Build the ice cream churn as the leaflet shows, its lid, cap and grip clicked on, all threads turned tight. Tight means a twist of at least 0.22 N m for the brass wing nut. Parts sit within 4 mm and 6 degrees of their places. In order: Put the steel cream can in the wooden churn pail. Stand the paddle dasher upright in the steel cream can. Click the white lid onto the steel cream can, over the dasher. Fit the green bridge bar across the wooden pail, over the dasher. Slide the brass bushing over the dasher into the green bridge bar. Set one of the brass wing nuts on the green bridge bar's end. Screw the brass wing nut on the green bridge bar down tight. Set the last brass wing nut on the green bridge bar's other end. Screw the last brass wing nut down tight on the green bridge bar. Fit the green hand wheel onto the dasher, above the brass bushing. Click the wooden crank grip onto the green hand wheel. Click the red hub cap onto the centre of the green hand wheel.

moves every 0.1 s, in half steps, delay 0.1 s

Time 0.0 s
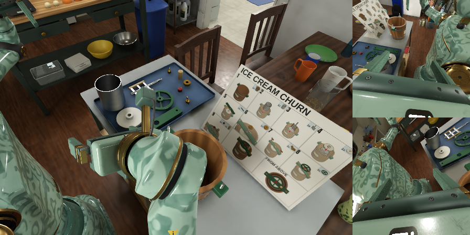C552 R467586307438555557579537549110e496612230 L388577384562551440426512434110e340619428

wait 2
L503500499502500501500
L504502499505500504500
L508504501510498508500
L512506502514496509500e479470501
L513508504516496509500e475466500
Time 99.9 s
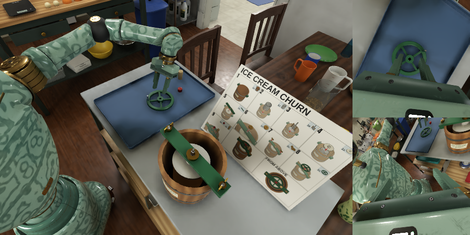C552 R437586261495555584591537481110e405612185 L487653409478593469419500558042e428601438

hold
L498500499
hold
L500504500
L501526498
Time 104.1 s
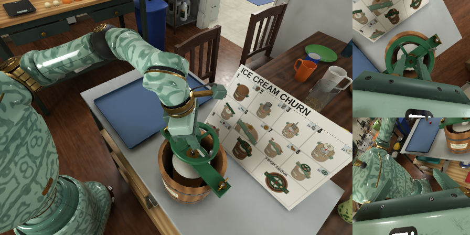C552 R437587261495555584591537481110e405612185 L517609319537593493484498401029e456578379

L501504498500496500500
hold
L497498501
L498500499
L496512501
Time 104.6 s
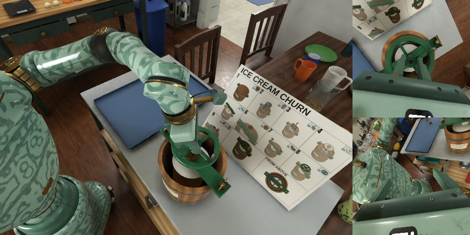C552 R437586261495555584591537481110e405612185 L518611317537593495491498400029e456579376

L493524502
L493528502
L496528501
L498526499
L498522499
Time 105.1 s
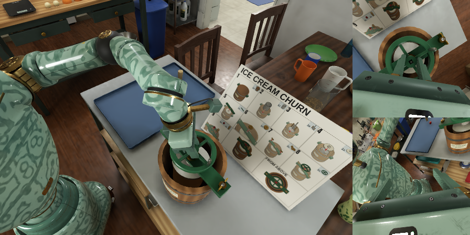C552 R437586261495555584591537481110e405612185 L517619317537593495491498400029e457582379

L497510501
hold
hold
hold
L500502500500500500513
hold
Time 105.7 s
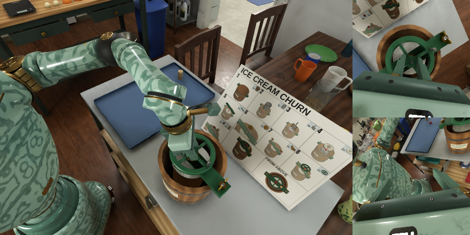C552 R437586261495555584591537481110e405612185 L517621317537593495491498400029e458584379

hold
hold
L498484508
L498460518499500497500
L499452542499500496500
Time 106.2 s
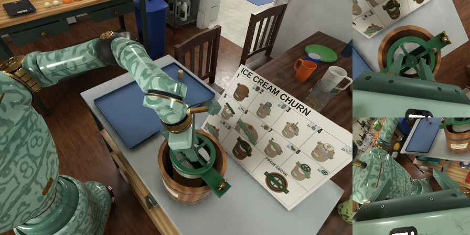C552 R437587261495555584591537481110e405612185 L517619318537593495491498400042e458584380

L499466575500500494500
L498484596498500493500
L498496602498500493500
L498500602500500494500
L496504602502500494500
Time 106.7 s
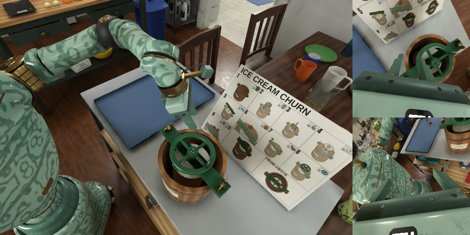C552 R437586261495555584591537481110e405612185 L517613341544590494490498400042e453581399

L496506602502500494500
L498508602499500496500
L497510600499500496500
L497512600500500494500
L497514600500500494500
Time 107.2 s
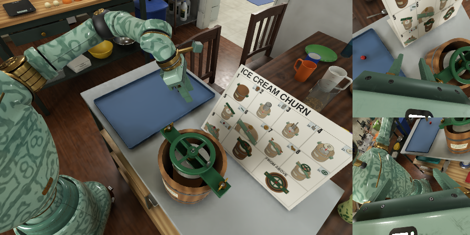C552 R437586261495555584591537481110e405612185 L516615367548587494490498401042e442587421

L499514601500500494500
L497514600500500494500
L497516600499500496500
L497518600499500496500
L497518600500500494500
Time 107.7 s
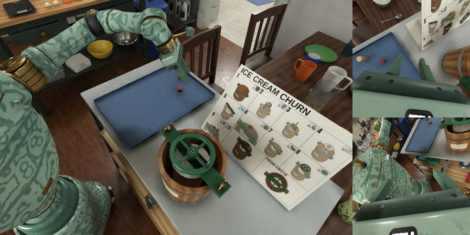C552 R437586261495555584591537481110e405612185 L515620397554584493489498401042e429594437

L497520600500500494500
L498522598502500494500
L498524598502500494500
L498526596499500496500
L496532596498500493500
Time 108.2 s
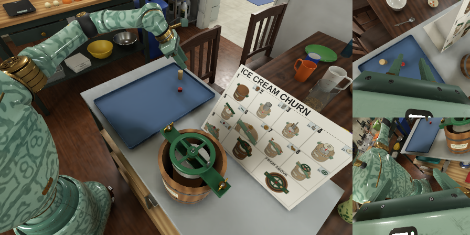C552 R437586261495555584591537481110e405612185 L514626425558581493489499401042e416601445

L498540592500500494500
L498552585500500494500
L497564573500500494500
L497568556500500494500
L498564533
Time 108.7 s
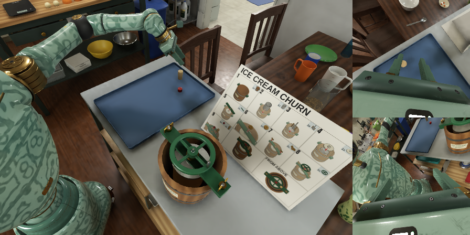C552 R437586261495555584591537481110e405612185 L514641448563577492488499401042e408605449

L498546514
L497520503
L498504499
hold
hold
hold
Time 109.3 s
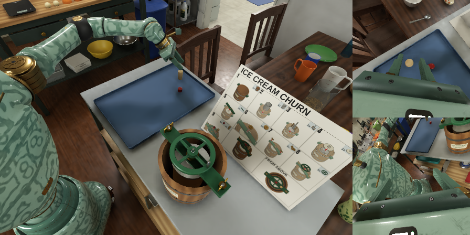C552 R437586261495555584591537481110e405612185 L514649451564577492489500401042e406607449

hold
L501496498
hold
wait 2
L498520499
L498540499
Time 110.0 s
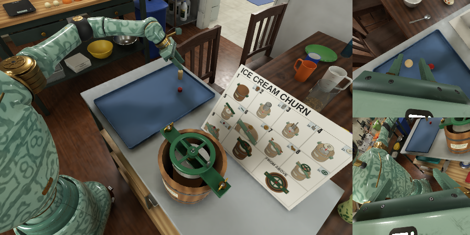C552 R437586261495555584591537481110e405612185 L514649451564577492489500401042e407607449

L498546499
L497542501
L498532499
L498522499
L498512499
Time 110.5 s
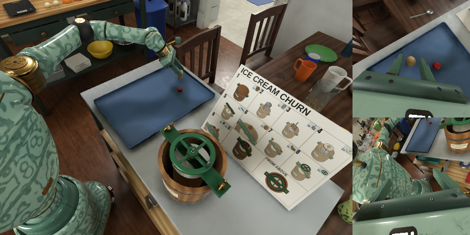C552 R437586261495555584591537481110e405612185 L514660451564577492489500401042e407609449

hold
hold
L499498502500500500460
L499498502500500500460
L498500499500500500475
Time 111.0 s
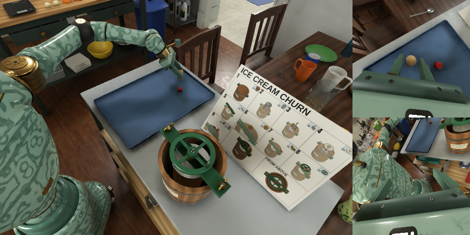C552 R437586261495555584591537481110e405612185 L514661451564577493489500401025e407609449

hold
hold
hold
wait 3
L501468498
L502434494
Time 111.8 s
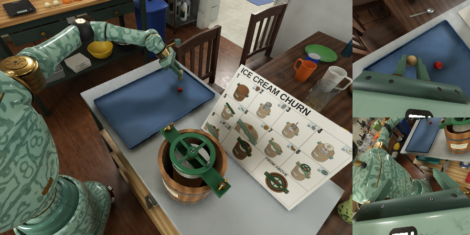C552 R437586261495555584591537481110e405612185 L513661451564577493489500401024e407609449

L503408478500506500500
L503398459500514500500
L505402441500518500500
L508410425500520500500e523478493
L508420410500522500500e528476490
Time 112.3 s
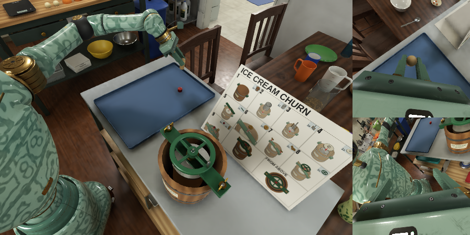C552 R437586261495555584591537481110e405612185 L515636440563577486478500402024e408606448

L507430401500522500500e532478487
L508442397500520500500
L509448394500520500500
L508452391498520499500
L507454389498520499500
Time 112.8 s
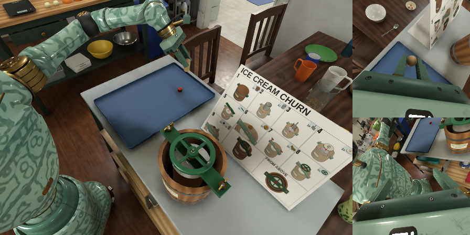C552 R437586261495555584591537481110e405612185 L517618412559577474459500409025e417600444

L507460389499522502500
L507462387500522500500
L507464387498522499500
L507466387498522499500e548472455
L507468387500522500500
